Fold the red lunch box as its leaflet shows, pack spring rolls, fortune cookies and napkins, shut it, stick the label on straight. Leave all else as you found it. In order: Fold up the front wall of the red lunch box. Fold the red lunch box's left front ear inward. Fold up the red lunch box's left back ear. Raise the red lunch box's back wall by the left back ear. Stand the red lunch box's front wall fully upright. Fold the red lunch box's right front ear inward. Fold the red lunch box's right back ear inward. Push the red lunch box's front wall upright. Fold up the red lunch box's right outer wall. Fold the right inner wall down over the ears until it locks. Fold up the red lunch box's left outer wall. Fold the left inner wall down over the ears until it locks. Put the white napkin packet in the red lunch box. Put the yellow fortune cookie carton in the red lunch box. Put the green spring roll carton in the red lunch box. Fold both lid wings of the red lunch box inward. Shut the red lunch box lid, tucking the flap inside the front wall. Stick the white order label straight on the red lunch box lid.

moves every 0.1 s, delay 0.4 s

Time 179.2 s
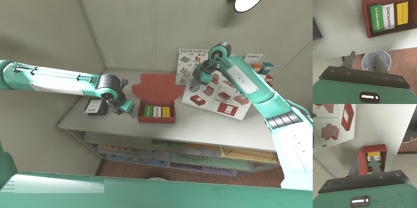C547 R554595369474596513494512401034e627585303 L464611333508598518592500460060e372534310 E503547

hold
R492491497499500501500e496490507 L499497504500505500500
R483482497496500501500e493479513 L498495513501511500500
R473470497494500502500e486470520 L497491523501517500500
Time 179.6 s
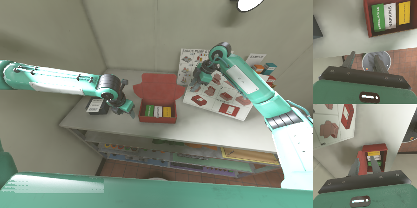C548 R554595368473596513494512401034e627585302 L464611333508598518592500460060e371534307 E503547

R465463496492500502500e482460523 L495488529501523500500
R453468497494500502500e473462526 L495486534502527499500
R446477501496500501500e463475527 L495485537503530499500
R455484515497500501500 L494486537504530499500
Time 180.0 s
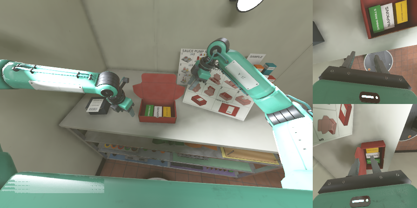C548 R549590368472596510494508401034e625580305 L464610337509598517587501450060e370534307 E503547

R470487530 L495486538505530499500
R487491531 L496486538505530499500
R498495523 L497484537505530499500e507503508
R503497512 L497485533506528499500e509501509
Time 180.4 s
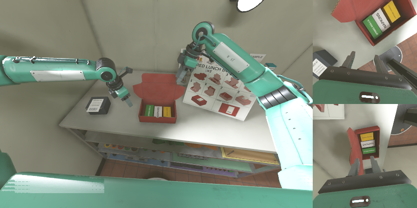C548 R527577371470595501494499400034e610564319 L461603355518597514555502416060e369535305 E503547

L497487528506525499500
L498491521504518499500
L499494514503511499500
L499497507502506500500
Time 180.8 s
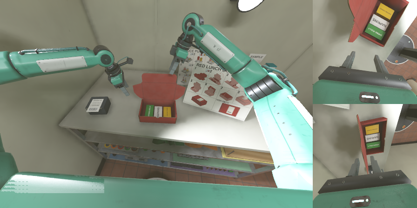C548 R523575381469595501494499400034e602560322 L459597371526596512514508401060e371537307 E503547

hold
L501498498
hold
hold
